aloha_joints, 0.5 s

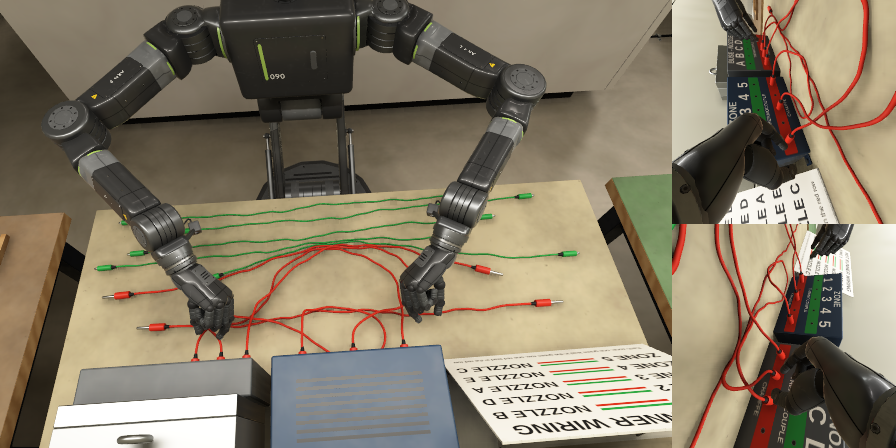R joints 89 45 -86 89 66 -36 -35, 667 -183 86, 69 -20 -70, 29 96 0, 14, tips 15 26 124, 15 68 125, 6 43 74, -10 40 66, -21 39 60. L joints 87 52 -84 88 77 -34 -51, 662 240 88, 70 19 -69, -26 97 0, 14, tips 15 -26 125, 15 -67 126, 6 -43 74, -10 -40 66, -22 -39 60. Torso joints 245. Base. Camera 881 63 887, -47 1 -88, 6 100 -2
[1.527, 0.904, -1.469, 1.541, 1.347, -0.586, -0.884, 0.14, 0.015, -0.026, 0.125, 0.015, -0.067, 0.126, 0.006, -0.043, 0.074, -0.010, -0.040, 0.066, -0.022, -0.039, 0.060, 1.548, 0.784, -1.503, 1.546, 1.148, -0.621, -0.614, 0.15, 0.015, 0.026, 0.124, 0.015, 0.068, 0.125, 0.006, 0.043, 0.074, -0.010, 0.040, 0.066, -0.021, 0.039, 0.060, 0.245, 0.000, 0.000, 0.000]

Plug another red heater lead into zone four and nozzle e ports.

[1.458, 1.007, -1.398, 1.673, 0.703, -0.830, -0.119, 0.15, 0.015, -0.026, 0.125, 0.014, -0.067, 0.126, 0.006, -0.043, 0.075, -0.010, -0.040, 0.066, -0.021, -0.040, 0.059, 1.509, 0.777, -1.414, 1.705, 0.637, -1.064, 0.084, 0.15, 0.015, 0.026, 0.124, 0.015, 0.067, 0.125, 0.006, 0.044, 0.074, -0.010, 0.040, 0.066, -0.022, 0.039, 0.060, 0.245, 0.000, 0.000, 0.000]
